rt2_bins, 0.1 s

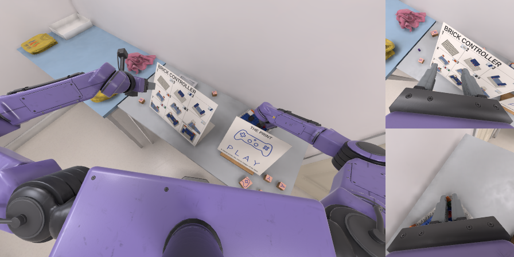R 538 -399 57, 15 -56 -81, -97 -26 0, 14. L 501 268 330, 66 -8 -74, -12 -99 0, 58. Base. Head 8 64. Camera 111 9 768, 43 6 -90, 14 -99 0

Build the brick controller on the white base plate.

0 128 128 127 128 128 128 251 128 128 128 128 128 128 97 128 128 128 128 128
